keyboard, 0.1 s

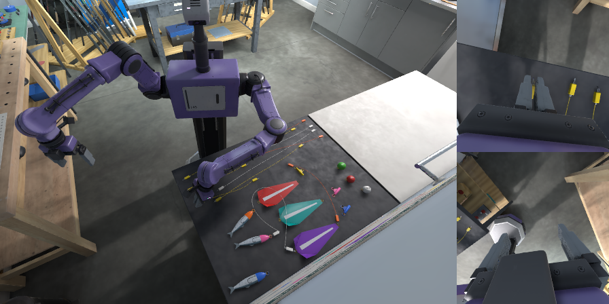R -558 662 436, 0 100 0, -100 0 -6, 94. L -128 883 371, -30 94 -17, -50 0 87, 11. Base. Camera 934, 0 81 59, 100 -1 0

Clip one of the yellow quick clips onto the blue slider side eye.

L> d20 r7 w13 q3 x11
